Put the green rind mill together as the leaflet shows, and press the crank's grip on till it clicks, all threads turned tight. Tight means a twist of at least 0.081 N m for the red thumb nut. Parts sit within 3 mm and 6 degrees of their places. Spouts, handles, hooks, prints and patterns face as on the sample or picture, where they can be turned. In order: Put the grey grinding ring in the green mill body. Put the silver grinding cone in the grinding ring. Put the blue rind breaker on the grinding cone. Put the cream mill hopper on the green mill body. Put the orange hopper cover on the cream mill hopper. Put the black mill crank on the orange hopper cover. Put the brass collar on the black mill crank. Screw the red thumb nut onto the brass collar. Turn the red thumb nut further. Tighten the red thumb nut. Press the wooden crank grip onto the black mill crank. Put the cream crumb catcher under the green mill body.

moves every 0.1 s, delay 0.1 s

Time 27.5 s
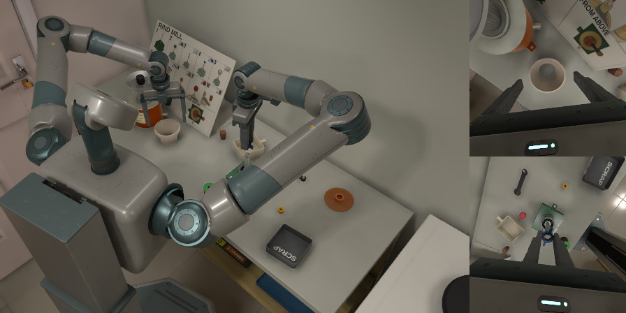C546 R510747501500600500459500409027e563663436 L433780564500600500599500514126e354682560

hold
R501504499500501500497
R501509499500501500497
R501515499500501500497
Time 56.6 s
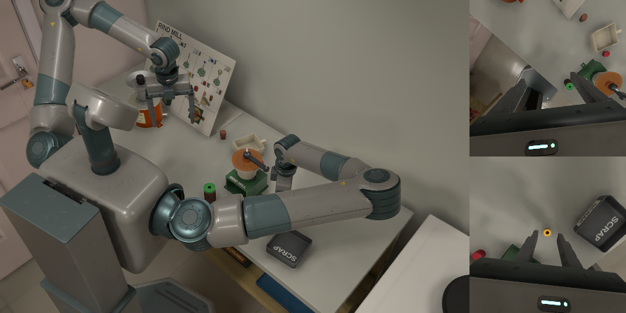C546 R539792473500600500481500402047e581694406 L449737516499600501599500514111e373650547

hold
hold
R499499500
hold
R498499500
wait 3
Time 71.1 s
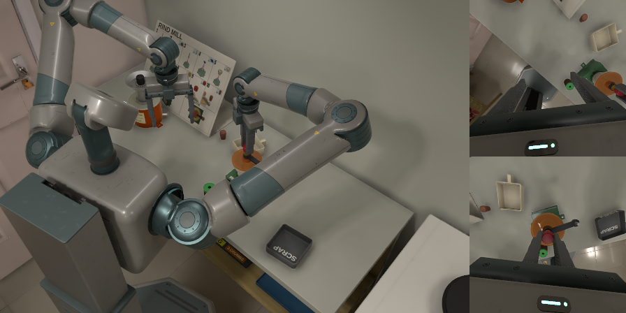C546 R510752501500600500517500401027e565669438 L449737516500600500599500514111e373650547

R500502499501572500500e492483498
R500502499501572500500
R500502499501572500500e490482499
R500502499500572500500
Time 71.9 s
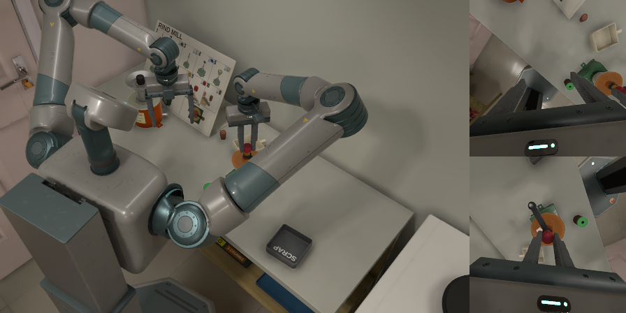C546 R510752501500600500400500503027e558655437 L449737516499600500599500514111e373650547

R500502499500572500500
R500502499500572500500
R500502499500572499500
R500502499500572499500e475474504
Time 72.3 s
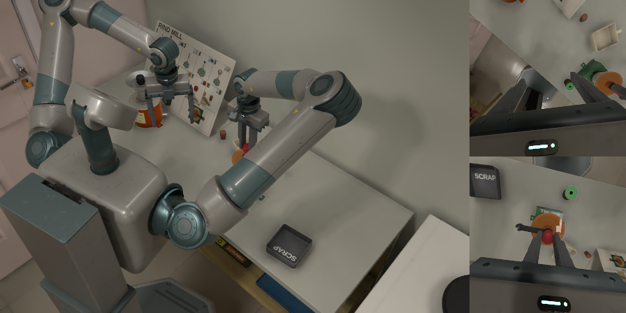C546 R510752501500600500431500572027e554649437 L449737516500600501599500514111e373650547

R500502499500572500500
R500502499500572500500
R500502499500571500500
R500502499500554499500
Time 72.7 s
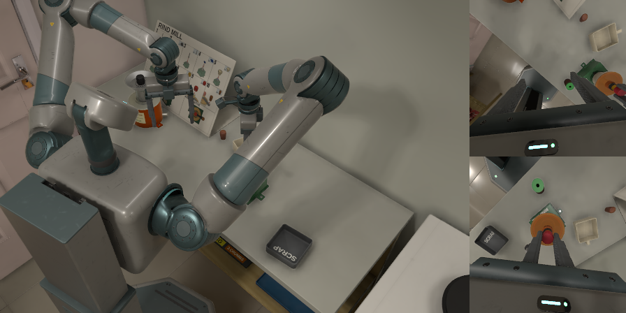C546 R510752501500600500523500597027e542637437 L449737516499600500599500514111e373650547

R500502499500531499500
hold
hold
hold
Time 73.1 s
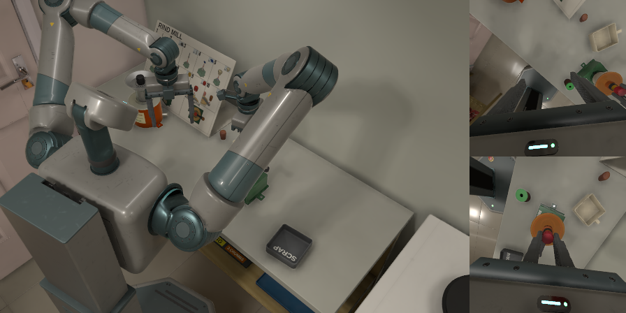C546 R510752501500600500548500588027e538634438 L449737516500600500599500514111e373650547

R500502499500500500512
hold
hold
hold
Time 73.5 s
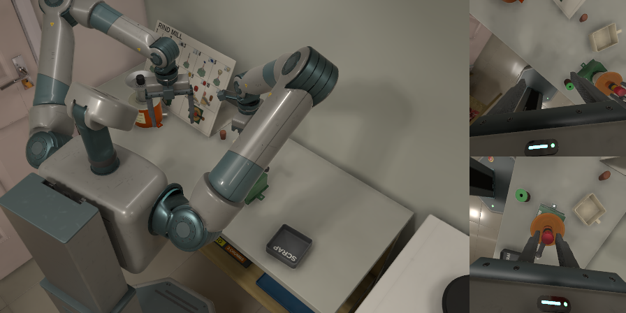C546 R510753501500600500548500588039e538635438 L449737516499600500599500514111e373650547

R499498498500499499500
R498499498500482500500e522519499
R498499499500459500500e552549498
R501500499500442500500e563566498
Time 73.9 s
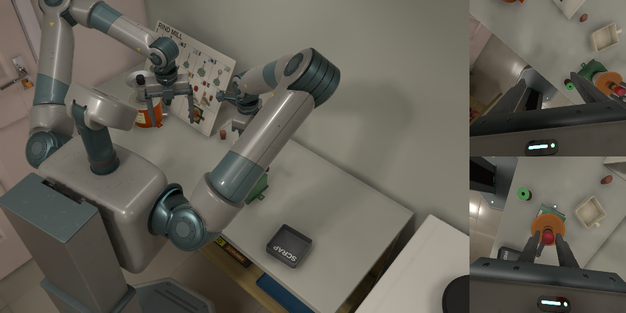C546 R509753500500600500537500593039e540636438 L449737516500600500599500514111e373650547

R504500500500435500500
R502500500500432500500
R499499499500432500500
R497498499500432500500
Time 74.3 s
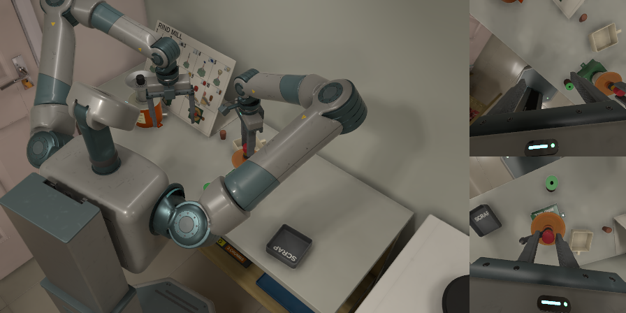C546 R510753501500600500449500586039e559657437 L449737516499600500599500514111e373650547

R499499499500432500500e512521502
R500500499500431500500
R500500499500431500500
R499500499500431500500e508519503
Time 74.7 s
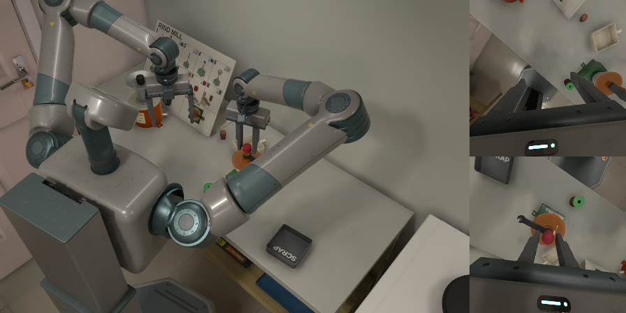C546 R510753501500600500404500529039e562662438 L449737516500600500599500514111e373650547

R499499499500431500500
R499499499500431500500
R499499499500432500500e506517504
R499500499500432499500
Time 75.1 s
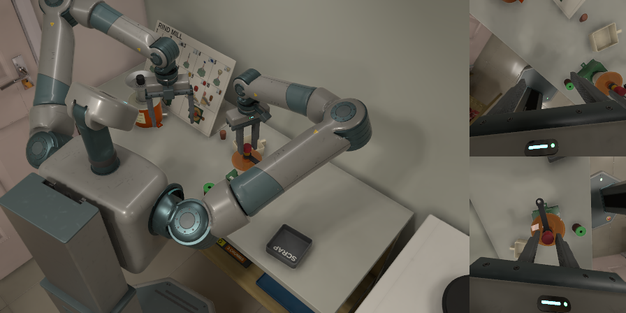C546 R510753500500600501416500446039e565669438 L449737516500600500599500514111e373650547

R499499500500431499500
R499500499499431500500e504515504
R499499500499431500500
R499499499500432500500
